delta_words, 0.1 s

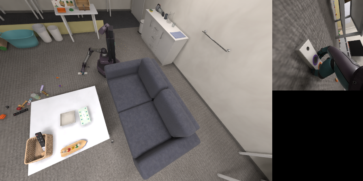R -976 1846 1376, -49 86 -12, 22 -1 -98, 46, tips 16 18 124, 23 79 125, 6 79 125, -10 40 62, -21 40 55. Base. Camera 1864, 14 87 48, 99 -16 0

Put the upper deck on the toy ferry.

R left 1 down 1 away 2 tipaway 0 close 15t502533490i500483497m499478493r500501497l500500498
